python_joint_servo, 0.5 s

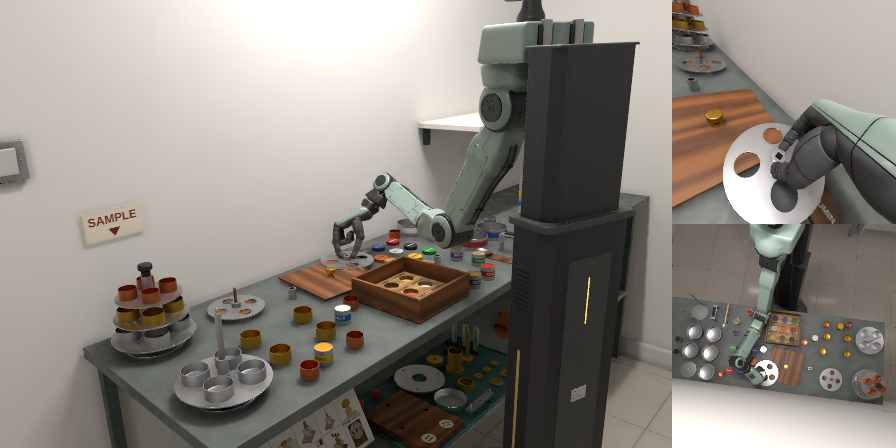R joints -2 24 84 41 -95 -34, 609 181 36, -30 23 -93, 61 79 0, 11, tips 20 34 148, 21 75 150, 9 53 79, -14 49 70. Torso joints 634. Camera -950 967 657, 86 -42 -28, -44 -89 -4
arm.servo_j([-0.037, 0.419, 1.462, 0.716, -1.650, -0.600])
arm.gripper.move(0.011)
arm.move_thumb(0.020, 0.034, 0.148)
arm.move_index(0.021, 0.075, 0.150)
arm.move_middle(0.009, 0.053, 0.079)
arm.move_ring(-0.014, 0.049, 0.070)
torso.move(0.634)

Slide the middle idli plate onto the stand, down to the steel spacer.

arm.servo_j([-0.037, 0.453, 1.564, 0.728, -1.751, -0.511])
arm.gripper.move(0.000)
arm.move_thumb(0.020, 0.040, 0.147)
arm.move_index(0.022, 0.069, 0.148)
arm.move_middle(0.008, 0.053, 0.078)
arm.move_ring(-0.014, 0.051, 0.069)
